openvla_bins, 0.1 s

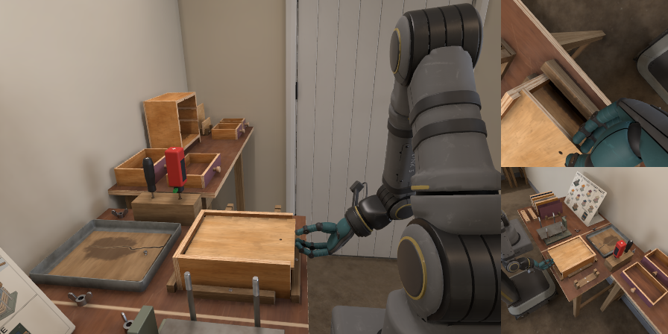R 110 156 686, -99 -1 15, 5 93 36, 12, tips 13 27 104, 18 52 105, 3 51 105. Base. Camera 479, -4 -93 -36

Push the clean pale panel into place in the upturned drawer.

126 128 128 128 128 128 38 128 128 128 128 128 128 128 128 128 128 128 128
